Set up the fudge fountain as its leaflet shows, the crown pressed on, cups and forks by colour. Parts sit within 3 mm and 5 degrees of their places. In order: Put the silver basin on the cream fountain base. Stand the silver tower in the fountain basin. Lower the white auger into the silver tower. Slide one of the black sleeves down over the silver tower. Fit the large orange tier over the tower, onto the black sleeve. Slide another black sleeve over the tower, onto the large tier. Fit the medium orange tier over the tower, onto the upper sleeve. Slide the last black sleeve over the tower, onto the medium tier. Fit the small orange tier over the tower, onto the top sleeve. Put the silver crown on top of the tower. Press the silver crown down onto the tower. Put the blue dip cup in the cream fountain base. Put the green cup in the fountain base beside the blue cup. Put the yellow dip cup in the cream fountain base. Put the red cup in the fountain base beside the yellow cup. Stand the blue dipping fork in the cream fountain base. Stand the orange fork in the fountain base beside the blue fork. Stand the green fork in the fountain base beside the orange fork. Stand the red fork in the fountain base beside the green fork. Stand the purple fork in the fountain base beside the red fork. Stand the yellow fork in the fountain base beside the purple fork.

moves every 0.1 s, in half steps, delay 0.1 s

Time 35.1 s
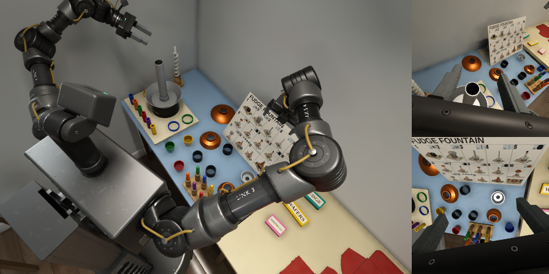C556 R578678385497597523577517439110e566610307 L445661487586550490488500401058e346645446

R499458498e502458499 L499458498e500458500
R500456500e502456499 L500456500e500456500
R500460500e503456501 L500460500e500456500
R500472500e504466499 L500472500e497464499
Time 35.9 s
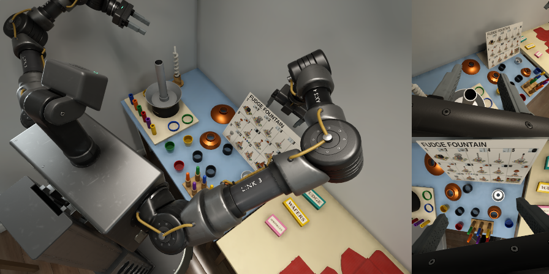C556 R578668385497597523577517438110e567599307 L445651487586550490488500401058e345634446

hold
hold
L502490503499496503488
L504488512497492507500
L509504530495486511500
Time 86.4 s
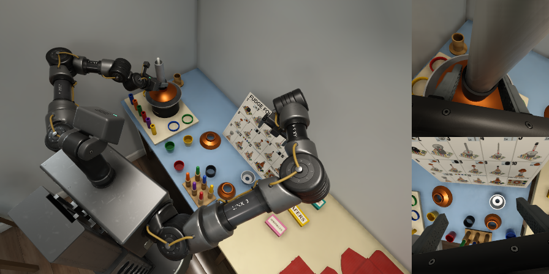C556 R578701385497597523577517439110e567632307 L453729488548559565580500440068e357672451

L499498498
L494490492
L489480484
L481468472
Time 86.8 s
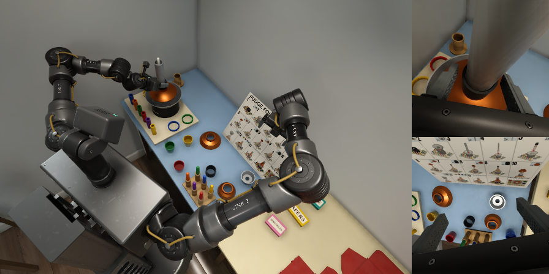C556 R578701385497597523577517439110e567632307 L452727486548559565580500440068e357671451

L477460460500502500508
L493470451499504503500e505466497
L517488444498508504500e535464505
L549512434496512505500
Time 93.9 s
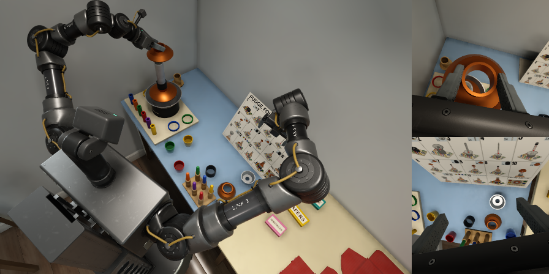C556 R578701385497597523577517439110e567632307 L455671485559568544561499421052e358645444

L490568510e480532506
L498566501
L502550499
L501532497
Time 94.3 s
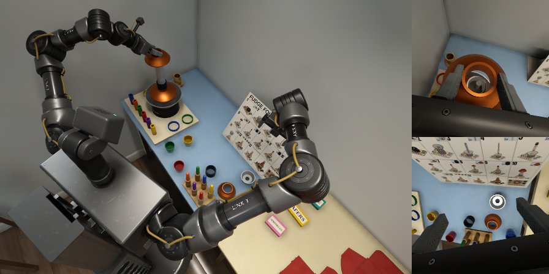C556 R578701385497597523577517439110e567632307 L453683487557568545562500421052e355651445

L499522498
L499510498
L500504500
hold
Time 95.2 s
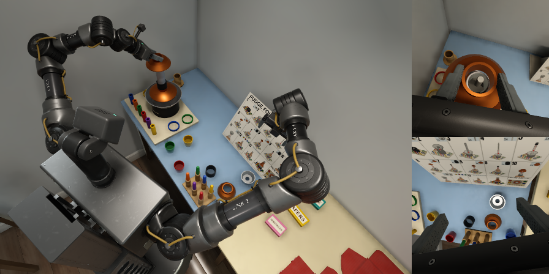C556 R578701385497597523577517439110e567632307 L453688487557568545562500421052e354653446

L502542499
L500568500
L500586500
L498594501e487542506
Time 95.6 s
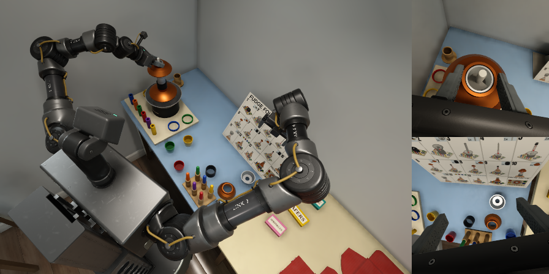C556 R578701385497597523577517439110e567632307 L453701487557568545562500421052e353660447

L499588498
L499572498
L499558498
L499538498
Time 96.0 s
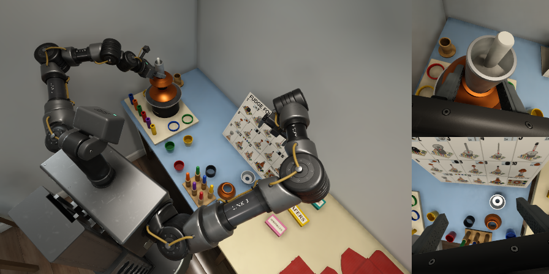C556 R578701385497597523577517439110e567632307 L453716487557568545562500421052e352667448

L499524498
hold
hold
hold
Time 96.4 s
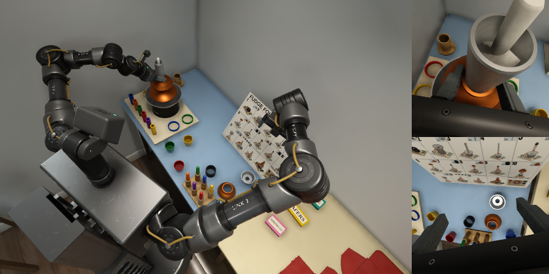C556 R578701385497597523577517439110e567632307 L453719487558568545562500421052e352668449

hold
L500500500500500500516
hold
hold
hold
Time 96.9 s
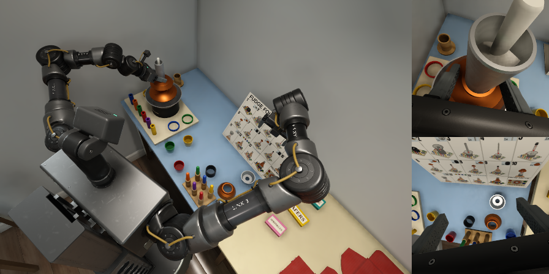C556 R578701385497597523577517439110e567632307 L453719487558568545562500421068e352668449

L499498498
L494490495
L485476489
L471458476500504500503
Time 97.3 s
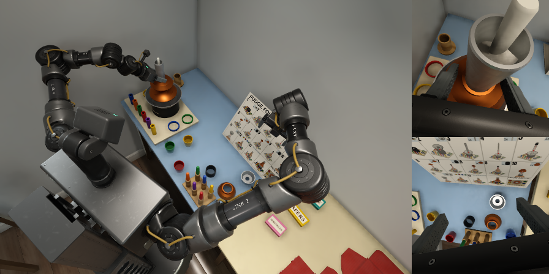C556 R578701385497597523577517439110e567632307 L452717486557568545562500421068e350668448

L464446462499508503500
L473450443498514508500
L495466426497520514500
L522492409495528518500e525466505
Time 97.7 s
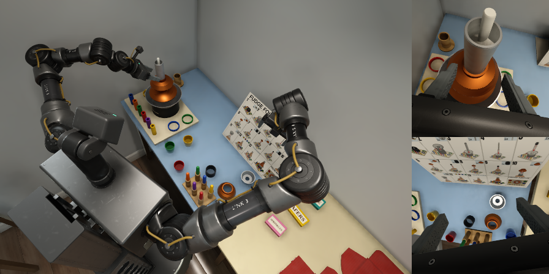C556 R578701385497597523577517439110e567632307 L447708475558571540555502416071e346663445

L543512397495534518500e541464510
L556530398494538516500
L560538400495538513500
L563542405494540512500
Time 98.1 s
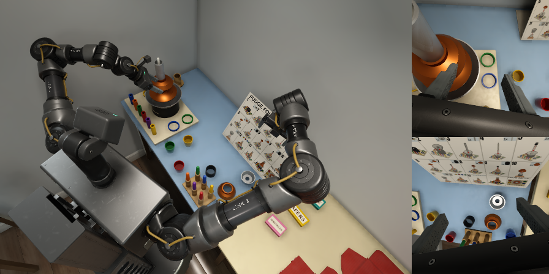C556 R578701384497597523577517438110e567632307 L457713455557579523532504405071e357658448

L563546408495540511500
L567548410494540509500e580502520
L568550409495540506500e585504517
L569552413493540505500e586516516
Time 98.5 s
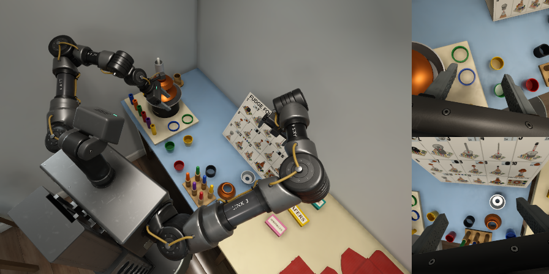C556 R578701385497597523577517439110e567632307 L470722437556583505505502400071e373658452

L567554415495540503500
L567552417496540501500
L568554419493540497500
L568554419492538496500
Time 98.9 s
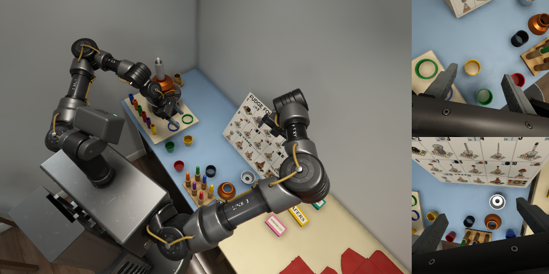C556 R578701385497597523577517439110e567632307 L484733420553583486476499403071e391665455

L567556422494538495500
L567556422494538492500e585554492
L567558422493538490500e581558488
L567558425492536488500e576558484
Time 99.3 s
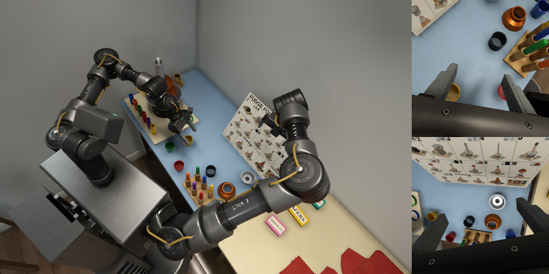C556 R578701385497597523577517439110e567631307 L498745404551580468451496413071e408676453

L567562425492536488500
L566562427493536486500
L563562432493534486500
L555558442493530486500
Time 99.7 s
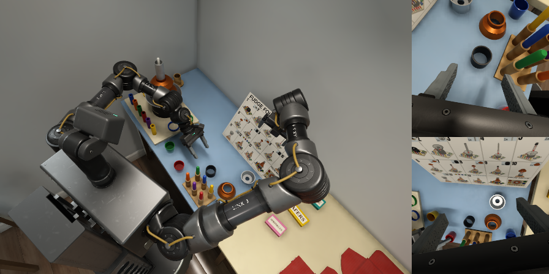C556 R578701385497597523577517438110e567632307 L511758389547573451431497428071e423689448

L543548453494524487500
L527536469495516489500
L516524481497510492500
L507512493
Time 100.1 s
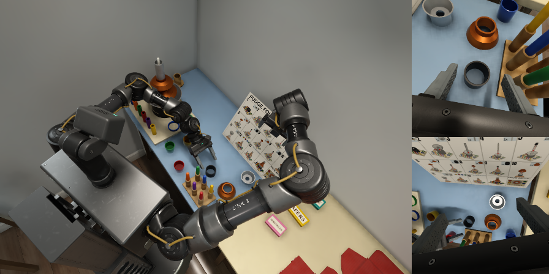C556 R578701385497597523577517439110e567632307 L518765382545568442422500438071e430698444

hold
hold
L498500501
hold
L502508499
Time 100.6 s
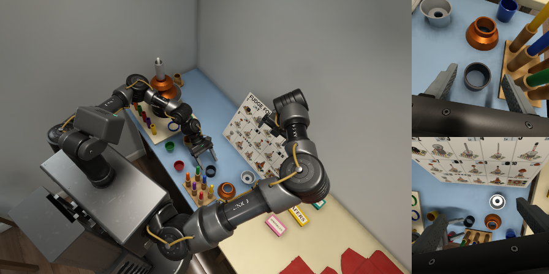C556 R578701385497597523577517439110e567632307 L518766381545568442421500438071e431698444

L504520495
L508536490
L511550488
L511550488
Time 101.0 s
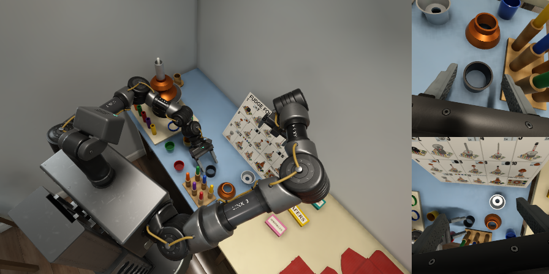C556 R578701385497597523577517439110e567632307 L519773380545568442421500438071e433703441

L509536489
L504520492
hold
L500502500
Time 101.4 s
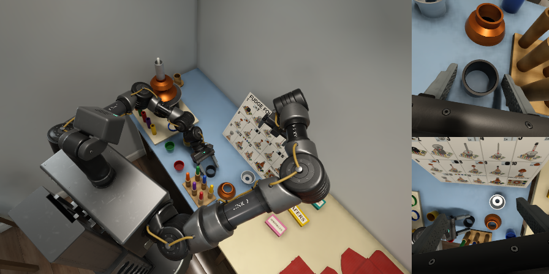C556 R578701385497597523577517439110e567632307 L521778378545568442421500438071e435706439

hold
L500500500500500500475
hold
hold
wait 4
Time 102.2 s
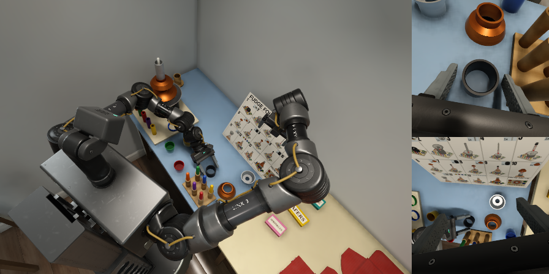C556 R578701385497597523577517439110e567632307 L521778378545568442421500438060e435707439

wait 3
L500500500500500500491
hold
hold
L500486500
L497470502500496500500
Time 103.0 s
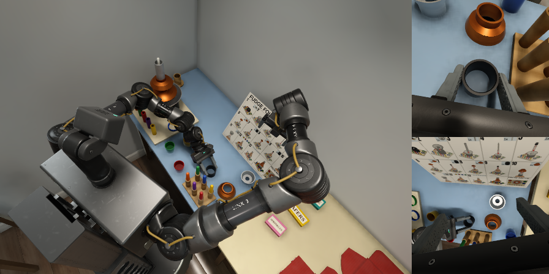C556 R578701385497597523577517439110e567632307 L521778378545568442421500438053e435706439

L488444518500488500500
L477426538500480500500
L469414553500474500500
L462412561500470500500
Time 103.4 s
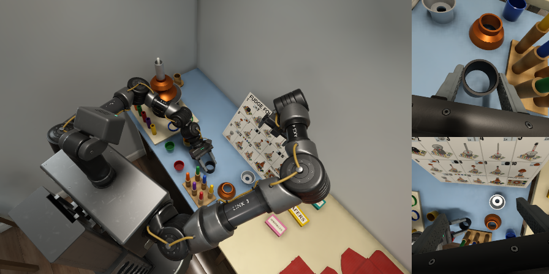C556 R578701384497597523577517439110e567632307 L518766383551568447428500431053e426698446

L458414566500468500500e422442539
L457414568500468500500e423438533
L457416571500470500500e420438529
L455418572500470500500
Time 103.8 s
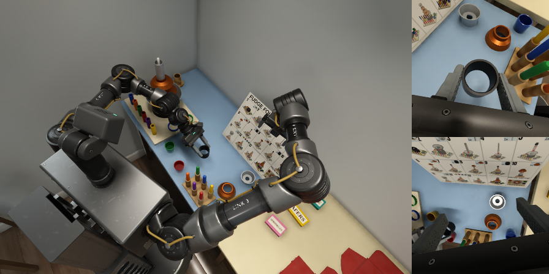C556 R578701385497597523577517439110e567631307 L509748397561568460445500416053e410687453

L455418575500468500500
L454420573500468500500
L455422572500470500500
L455420575500470500500
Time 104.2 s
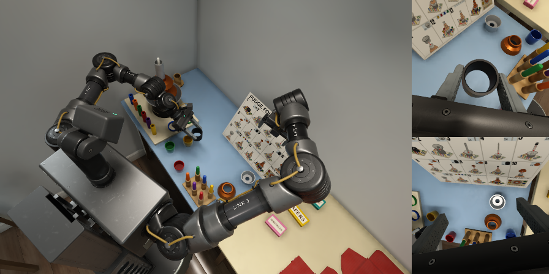C556 R578701385497597523577517439110e567631307 L500732412569568474465500406053e394676456

L452422575498468501500
L452422575500468500500e433444491
L451422577501468502500e435442487
L453424579501468502500e438448484
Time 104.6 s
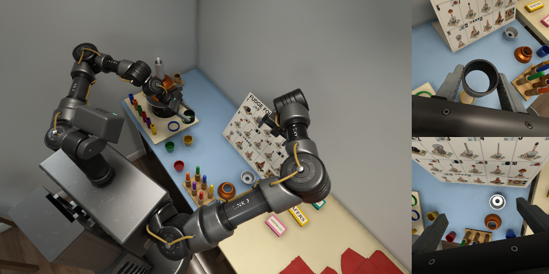C556 R578701385497597523577517439110e567632307 L490716427573568490486500401053e380665454

L453424579500468500500e440454483
L451426580500468500500
L448426580500468500500
L448428580500468500500
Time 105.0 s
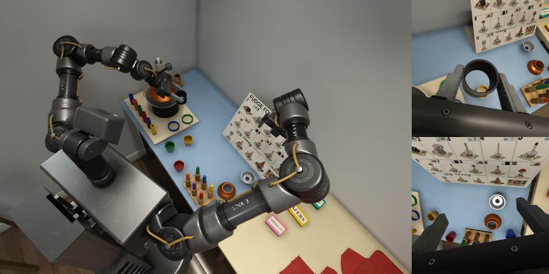C556 R578701385497597523577517439110e567632307 L481701443573568506509500400053e368657451

L448426582500468500500
L448430582501468502500
L447432585501468502500
L445436586501468502500
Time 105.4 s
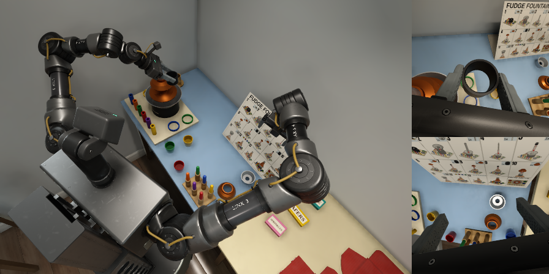C556 R578701385497597523577517439110e567632307 L470686460570568522530500405053e361651447

L444440588500468500500e479472483
L443446590500468500500e484474484
L446464584500470500500e488484489
L452488572501474502500
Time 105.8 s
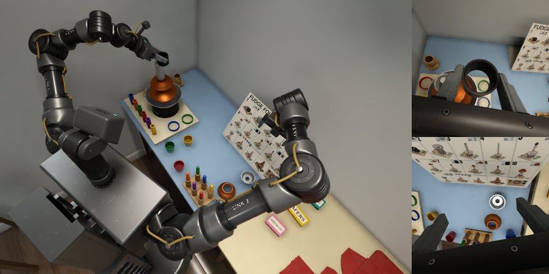C556 R578701385497597523577517439110e567632307 L458675477563568536550499414053e357647444

L468520552503478501500
L483544531502484499500
L492554513
L498546504500498500500
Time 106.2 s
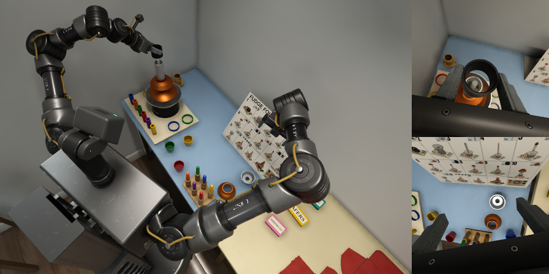C556 R578701385497597523577517439110e567632307 L453679487558568545562500421053e355651445

L500534500
L502524499
hold
L499504498
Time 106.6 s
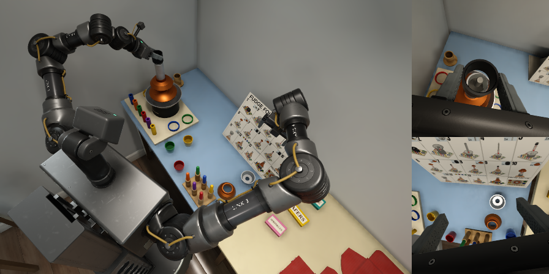C556 R578701385497597523577517439110e567632307 L452686487558568545562500421053e354653446

hold
hold
hold
L502504499
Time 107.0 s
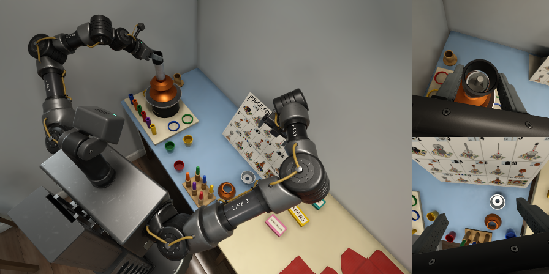C556 R578701385497597523577517439110e567632307 L452686487558568545562500421053e354654446

L504510499
L503520498
L502530499
L500546500
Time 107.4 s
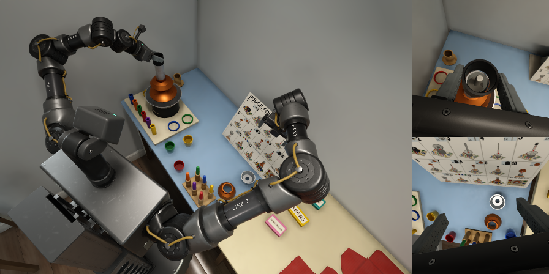C556 R578701385497597523577517439110e567632307 L453690487558568545562500421053e354655447

L500562500
L500572500e491530504
L498572501
L500562500
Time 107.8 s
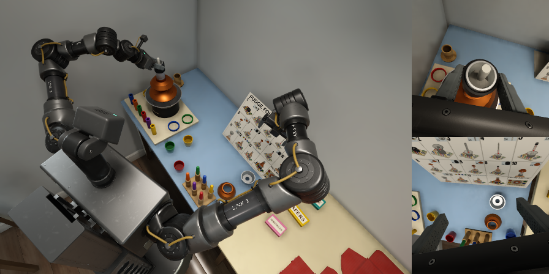C556 R578701385497597523577517439110e566632307 L453703487558568545562500421053e353661447

L499550498
L499534498
L500520500
L500510500
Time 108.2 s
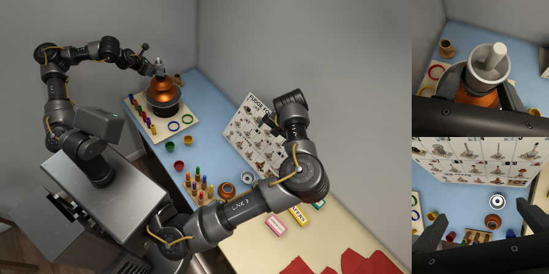C556 R578701385497597523577517439110e566632307 L453711487558568545562500421053e352665448

hold
hold
L500500500500498500515
hold
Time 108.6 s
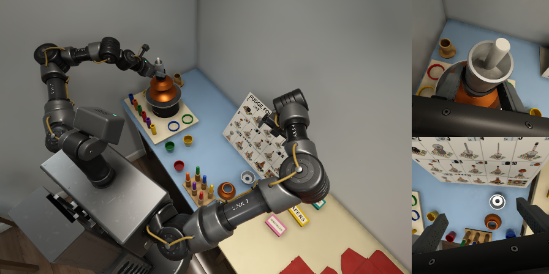C556 R578701385497597523577517439110e566632307 L453712487558568545562500422057e352666448

L500500500500500500500
hold
L499496498
L493488493
L484476487500500500508
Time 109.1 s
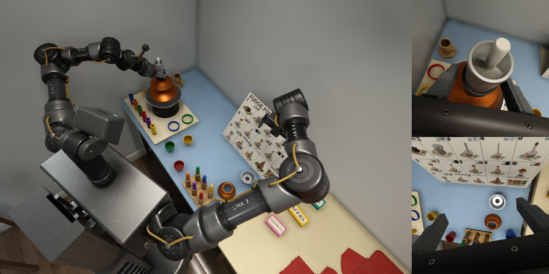C556 R578701385497597523577517439110e566632307 L453711487558568545562500422068e351665448

L470458474499502503500
L465444461501506504500
L480450439498512508500
L501470421496520512500e503464493
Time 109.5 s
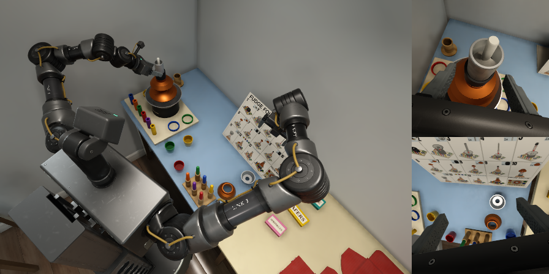C556 R578701385497597523577517439110e566632307 L447703481558569544560501420076e347661445

L531494403496526515500e528460502
L549512395496530515500
L560526393495532513500
L565532397495532513500
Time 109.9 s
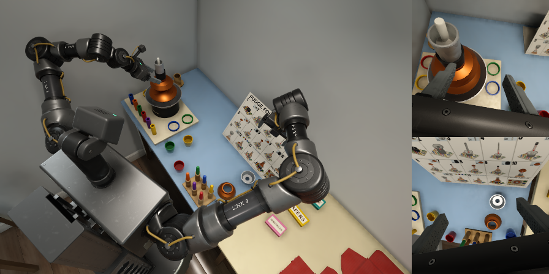C556 R578701385497597523577517439110e567632307 L453702461558575532544504410076e355655447

L567538400495532511500
L569540403495532511500e586488518
L570542405496534508500e588492515
L570544405496534508500e592500514
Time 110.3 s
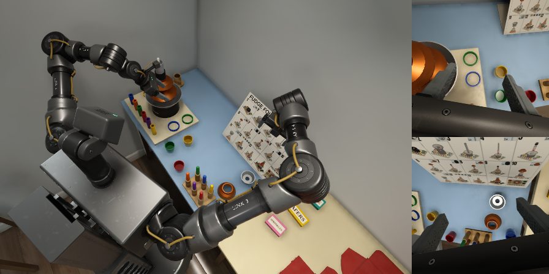C556 R578701385497597523577517439110e567631307 L467710441557581517523504403076e373652450

L570544408495534506500e594508510
L571546409495534503500e595516507
L572548411494534502500e594524506
L571548412496534501500e594532503
